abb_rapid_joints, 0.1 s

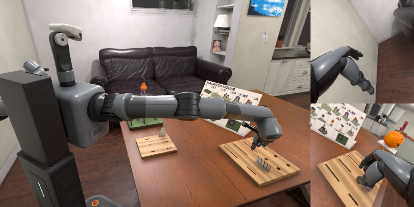R joints 45 102 -77 49 162 -45 -41, 438 -778 135, 17 17 -97, 92 -37 10, 27, tips 16 25 123, 25 68 125, 6 68 124, -13 40 67. L joints -37 56 54 117 26 -80 54, 296 740 273, 11 32 -94, -31 -89 -34, 96, tips 17 13 122, 29 -106 123, 6 -107 125, -18 -107 121. Torso joints 588. Base. Camera -396 -650 673, 81 42 -42, 46 -89 1
T_ROB_R: MoveAbsJ [44.6,101.9,-77.4,49.0,161.8,-44.6,-41.2], vmax, fine, tool0;
T_ROB_R: g_MoveTo 26.6;
T_ROB_R: Set_thumb [16.2,25.1,123.1];
T_ROB_R: Set_index [25.4,68.1,124.7];
T_ROB_R: Set_middle [5.6,68.3,124.3];
T_ROB_R: Set_ring [-13.1,40.1,66.7];
T_ROB_L: MoveAbsJ [-36.8,55.8,53.6,116.7,25.8,-79.9,53.7], vmax, fine, tool0;
T_ROB_L: g_MoveTo 96.0;
T_ROB_L: Set_thumb [16.9,12.7,122.0];
T_ROB_L: Set_index [29.1,-106.0,123.5];
T_ROB_L: Set_middle [5.6,-106.9,124.6];
T_ROB_L: Set_ring [-18.0,-107.0,121.0];
Set_torso [588.0];
Set_base [0.0,0.0,0.0];

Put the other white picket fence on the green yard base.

T_ROB_R: MoveAbsJ [44.8,98.0,-78.3,43.4,158.0,-40.4,-32.7], vmax, fine, tool0;
T_ROB_R: g_MoveTo 26.5;
T_ROB_R: Set_thumb [16.3,25.3,122.9];
T_ROB_R: Set_index [25.5,68.1,124.7];
T_ROB_R: Set_ring [-13.2,40.1,66.8];
